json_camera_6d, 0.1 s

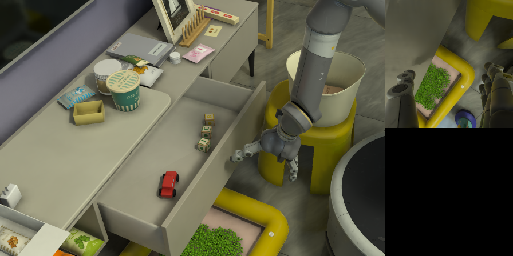R 219 106 1565, -23 53 82, 97 19 15, 152, tips 0 -92 176, 30 90 178, 0 90 178, -30 90 178. Camera 1438, -8 -73 -67
{"arm": {"position": [0.219, 0.106, 1.565], "rotation": [0.080, -0.826, 0.557, 0.970, 0.194, 0.148], "gripper": 0.152, "thumb": [0.000, -0.092, 0.176], "index": [0.030, 0.090, 0.178], "middle": [0.000, 0.090, 0.178], "ring": [-0.030, 0.090, 0.178]}}

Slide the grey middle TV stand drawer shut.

{"arm": {"position": [0.215, 0.104, 1.566], "rotation": [0.079, -0.827, 0.557, 0.970, 0.193, 0.150], "gripper": 0.152, "thumb": [0.000, -0.092, 0.176], "index": [0.030, 0.090, 0.178], "middle": [0.000, 0.090, 0.178], "ring": [-0.030, 0.090, 0.178]}}
